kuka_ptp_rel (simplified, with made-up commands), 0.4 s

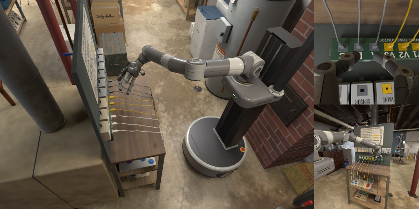R joints -8 78 -70 87 -30 -79 24, 785 -331 963, 74 1 -67, 6 99 8, 27, tips 0 -26 176, 30 124 158, 0 24 178, -30 123 158. Torso joints 814. Base. Camera 893 679 1919, -23 -59 -77, -95 32 3

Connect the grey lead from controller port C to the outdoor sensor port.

PTP_REL {A1 1.30, A2 -3.60, A3 2.24, A4 8.25, A5 -5.29, A6 -2.63, A7 10.56}
GRIP(26.7)
SET_torso({t1 2.0})
